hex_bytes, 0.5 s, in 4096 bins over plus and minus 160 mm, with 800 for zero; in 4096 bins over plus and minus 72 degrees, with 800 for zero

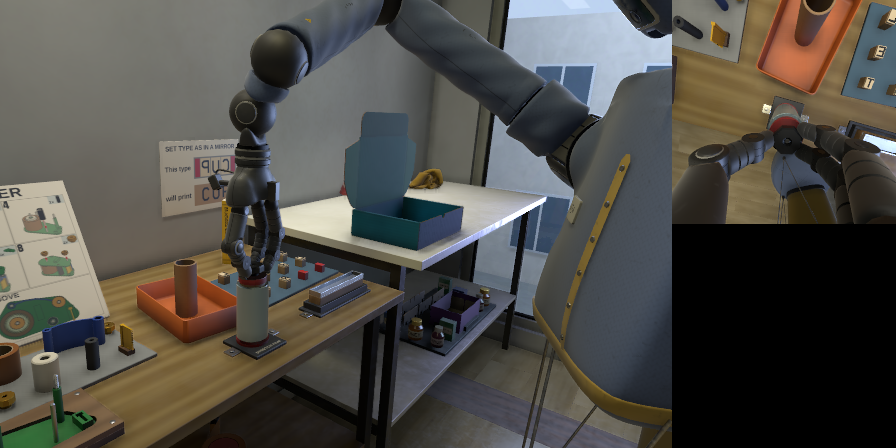R -136 280 786, 0 100 0, 41 0 91, 25, tips 0 -22 176, 15 26 177, -15 25 178. Camera 438, 1 25 97, 100 -5 0

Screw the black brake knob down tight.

8188018018027FFD84EEB800800800800800800800800800
